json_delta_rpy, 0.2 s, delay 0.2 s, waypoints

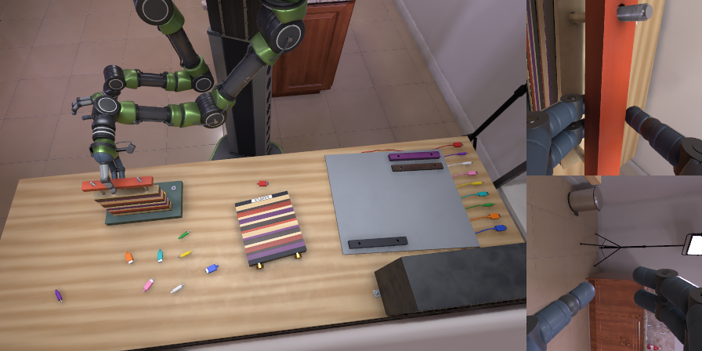R 359 -553 967, 62 -74 -26, 17 -20 97, 34, tips 0 -26 146, 12 25 146, -12 25 146. L 648 -134 1105, 61 28 -74, 67 32 67, 18, tips 0 18 145, 12 -17 147, -12 -17 146. Base. Camera 880 432 1923, -45 -15 -88, -32 95 0

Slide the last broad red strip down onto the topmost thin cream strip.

{"right": {"position": {"x": -0.3, "y": 0.6, "z": 0.4}, "rotation": {"roll": -0.1, "pitch": 0.0, "yaw": 0.0}, "thumb": {"thumb_x": 0.0, "thumb_y": 0.3, "thumb_z": -0.8}, "index": {"index_x": 0.0, "index_y": -0.4, "index_z": -0.6}, "middle": {"middle_x": 0.0, "middle_y": -0.4, "middle_z": -0.6}}, "left": {"position": {"x": -0.8, "y": -0.1, "z": -1.9}, "rotation": {"roll": -0.4, "pitch": 0.0, "yaw": -0.1}, "grip": 0.26, "thumb": {"thumb_x": 0.0, "thumb_y": 8.0, "thumb_z": 0.0}, "index": {"index_x": 0.0, "index_y": -9.0, "index_z": -1.0}, "middle": {"middle_x": 0.0, "middle_y": -8.0, "middle_z": 0.0}}, "base": {"forward": 0.1, "left": -0.3, "turn_left": 0.0}}
